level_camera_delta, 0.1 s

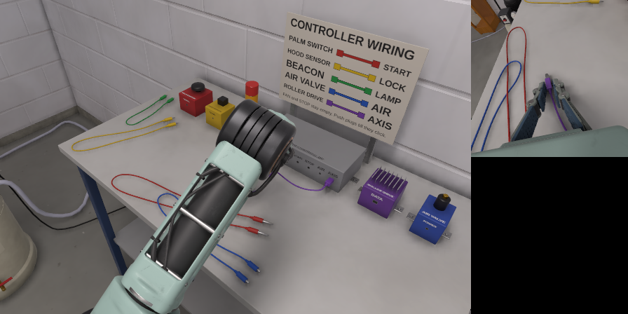R -69 731 735, -62 73 28, 42 1 91, 18. Base. Camera 755, 0 65 76, 100 0 0

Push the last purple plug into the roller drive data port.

R500500500500500500482 B500500500
